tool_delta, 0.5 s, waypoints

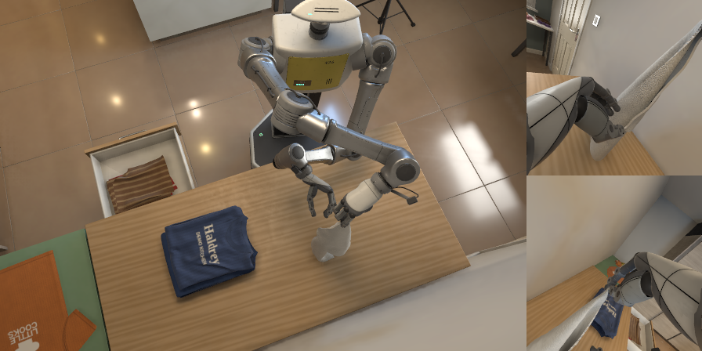R 244 1131 258, -29 94 -19, -79 -35 -50, 0, tips 20 57 130, 29 60 136, 6 49 131, -11 52 132. L 210 1366 333, -4 44 -90, -100 0 4, 27, tips 15 -29 134, 25 -72 135, 7 -73 135, -11 -73 132. Base. Camera 2459, 0 94 33, 100 0 0

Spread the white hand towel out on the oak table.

R500500500500500500500t501519489i492480491m500499500r500500500 L499500501500501500501t500500500i500501500m500501500r500500500
